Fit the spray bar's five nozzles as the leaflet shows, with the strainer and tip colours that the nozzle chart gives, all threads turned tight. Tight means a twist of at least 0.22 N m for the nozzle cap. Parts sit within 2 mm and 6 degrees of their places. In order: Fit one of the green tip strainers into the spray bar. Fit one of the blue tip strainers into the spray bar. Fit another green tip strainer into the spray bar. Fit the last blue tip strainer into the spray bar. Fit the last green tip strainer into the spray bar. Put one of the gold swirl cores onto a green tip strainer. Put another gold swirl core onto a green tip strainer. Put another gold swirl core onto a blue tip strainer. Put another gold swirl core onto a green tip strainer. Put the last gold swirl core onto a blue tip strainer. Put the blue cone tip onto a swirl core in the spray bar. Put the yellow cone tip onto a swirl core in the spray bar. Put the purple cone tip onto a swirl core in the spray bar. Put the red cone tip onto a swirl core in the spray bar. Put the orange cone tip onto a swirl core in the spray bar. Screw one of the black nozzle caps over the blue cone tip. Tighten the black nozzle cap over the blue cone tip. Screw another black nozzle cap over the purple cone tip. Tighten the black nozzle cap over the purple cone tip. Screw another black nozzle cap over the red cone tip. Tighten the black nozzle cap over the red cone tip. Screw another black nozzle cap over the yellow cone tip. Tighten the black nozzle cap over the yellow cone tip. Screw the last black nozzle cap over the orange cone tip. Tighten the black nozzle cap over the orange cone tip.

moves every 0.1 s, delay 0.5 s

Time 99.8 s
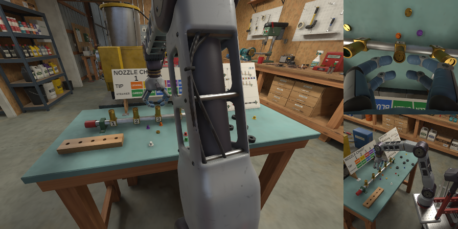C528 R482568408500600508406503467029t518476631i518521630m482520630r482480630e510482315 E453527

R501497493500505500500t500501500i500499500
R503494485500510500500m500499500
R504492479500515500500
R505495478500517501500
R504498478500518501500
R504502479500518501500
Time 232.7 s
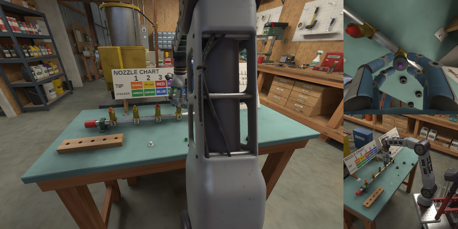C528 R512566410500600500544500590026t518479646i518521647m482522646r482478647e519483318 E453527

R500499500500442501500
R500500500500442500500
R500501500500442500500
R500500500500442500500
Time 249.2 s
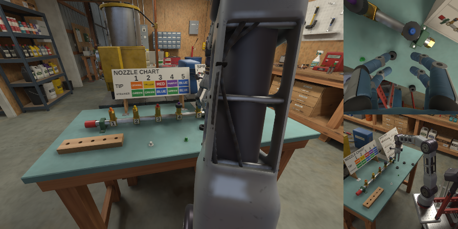C528 R549565397499600500565500576043t518471646i518529646m482529647r482470647e530479308 E453527

R520516493500481499500
R513510496500489499500
R506504498500495499500
R503502499500498500500
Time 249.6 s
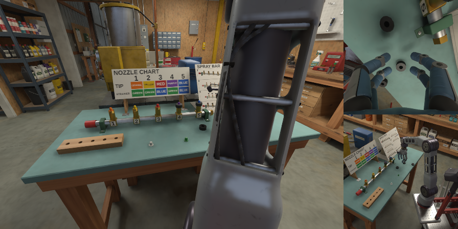C528 R566575392499600500518500598043t518471646i518529646m482529647r482470647e534479308 E453527

hold
R500500500
hold
hold
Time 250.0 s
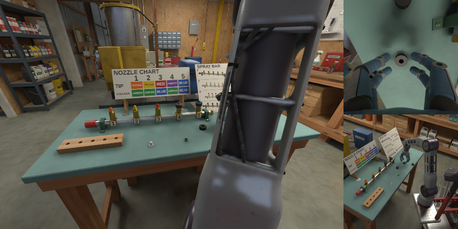C528 R573581389500600500494500600043t518471646i518529646m482529647r482470647e538480310 E453527

R500505501t500503500i500497500m500496500r500504500
R500510502t500507500i500493500m500493500r500508500
R500514501t500510500i500490500m500490500r500511500
R500512500t500511500i500489500m500489500r500512500
R500509500t500511500i500488500m500488500r500512500
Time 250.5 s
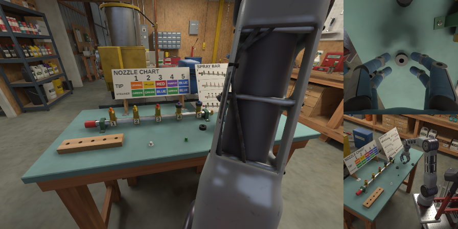C528 R574581389500600500493500600043t518471646i518529646m482529647r482470647e538481310 E453527

Rt500502499i500496499m500496499r500505498
Rt500506498i500491497m500490497r500510496
Rt500510496i500486494m500486494r500515493
Rt500510497r500514495
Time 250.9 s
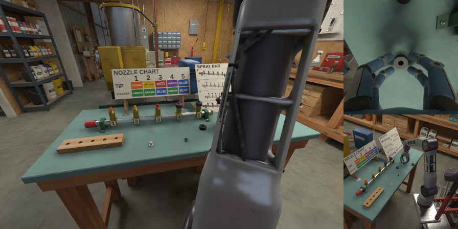C528 R574585390500600500493500600028t518478647i518522647m482522647r482478647e539481311 E453527

Rt500506498i500491497m500490497r500511497
Ri500491497
Rm500490496r500511496
Ri500490496
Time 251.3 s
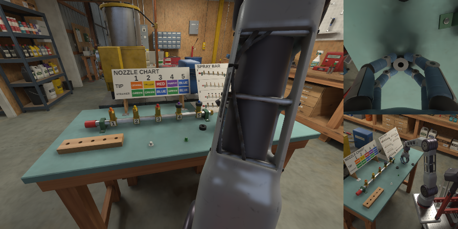C528 R574587390500600500493500600013t518485646i518514646m482514646r482486646e539482312 E453527

Rt500506497i500489496m500489495
Rr500512495
R500497500t500507497m500489495
R500490500r500513494
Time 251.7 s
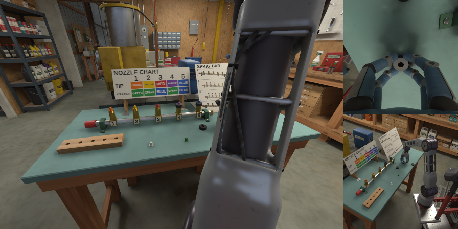C528 R574587390500600500493500600011t519487646i518514645m482513646r482487646e539482312 E453527

R492483501500491500500i500489495m500488495
R477477504500477500500t499508497i500488495
R461474506500463500500r500513494
R452474508500453500500
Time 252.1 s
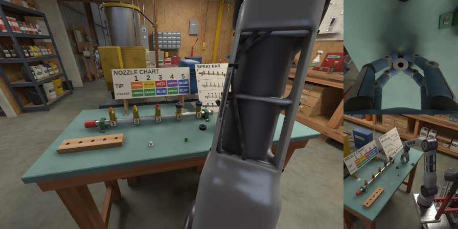C528 R574587390500600500493500600010t519487645i518513645m482513646r482487646e539482312 E453527

R448474508500448500500t500509497i500487495m500486494r500515494
R447475508500447501500
R447474508500447501500
R447475509500448501500
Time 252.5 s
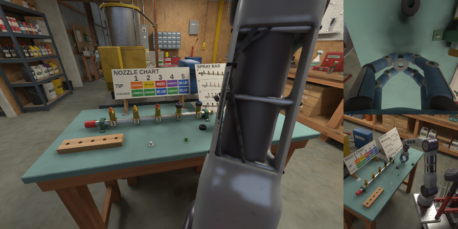C528 R565578391500600500466500594010t519487645i518513645m482513646r482488646e535480309 E453527

R446474509500448501500
R447474509500447501500
R447475508500447501500
R447476508500447501500
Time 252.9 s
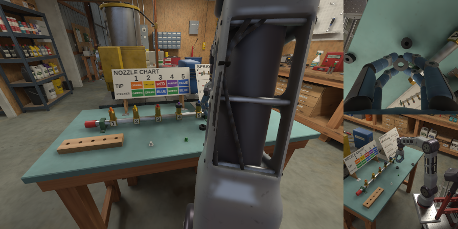C528 R544568394500600500412500547010t519488646i518513645m482513646r482488646e528478305 E453527

R445481509500448501500
R444488510500448501500
R443499509500450501500
R443508509500453501500
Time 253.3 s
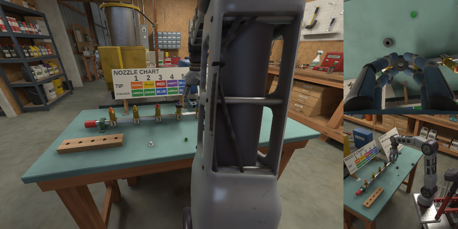C528 R523557398500600500403500476010t519488646i518513645m482513646r482488646e522478304 E453527

R448513508500458501500
R456514508500464501500
R467511505501473501500
R478507504501483501500
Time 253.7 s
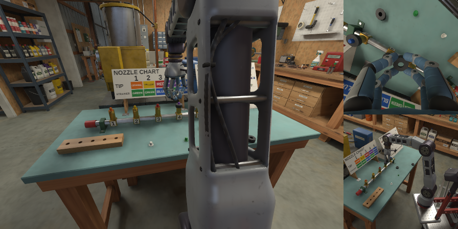C528 R503552401500600500436500423010t519488646i518513645m482513646r482488646e518478307 E453527

R489503502500491500500
R495502501500496500500
hold
R500500500
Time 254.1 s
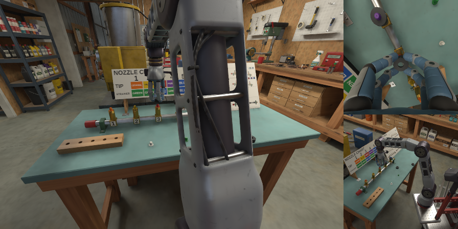C528 R483557404500600499487499401010t519488646i518513645m482513646r482488646e511481313 E453527

hold
hold
hold
hold
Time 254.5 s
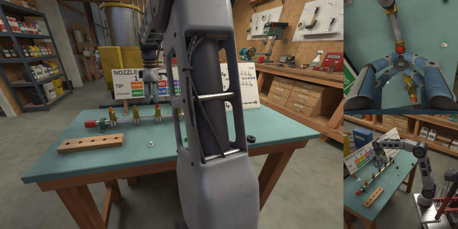C528 R478558404500600500499500400010t519488646i518513645m482513646r482488646e509482315 E453527

hold
Rt499509496i501486494m501486494r501515493
Ri501486494m501486494r501515493
Ri501486494m501486494r501515493
Ri501486494m501486494r501515493
R501500500i501486494m501486494r501515493
R507501500i501486495m501486495r501515494
R513503500501500499500i501486495m501486495r501514494
R514506500501500498500i501486495m501486495r501514494
R511509500i501486494m501486494r501514494
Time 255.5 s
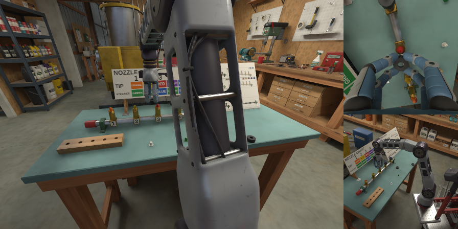C528 R479558404500600500499500400010t519488646i518513645m482513646r482488645e509482315 E453527

R506511500i501486494m501486494r501515494
R503510500i501486494m501486494r501514494
R500508500i501486494m501486494r501514494
R500506500i501486494m501486494r501515494
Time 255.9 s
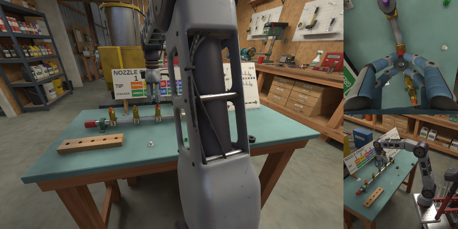C528 R482559404501600501499501400010t519488646i518513646m482513646r482488646e510482314 E453527

R500504500i501486494m501486494r501515494
Ri501486494m501486494r501515494
R500501500i501486494m501486494r501515493
Ri501486494m501486494r501515493
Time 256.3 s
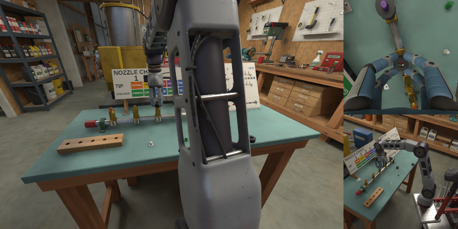C528 R484563404502600501499501400010t519488646i518513646m482513646r482488646e510482315 E453527

Ri501486494m501486494r501515493
Ri501486494m501486494r501514494
Ri501486494m501486494r501514494
Ri502486494m502486494r501514494
Ri502486494m502486494r502514494
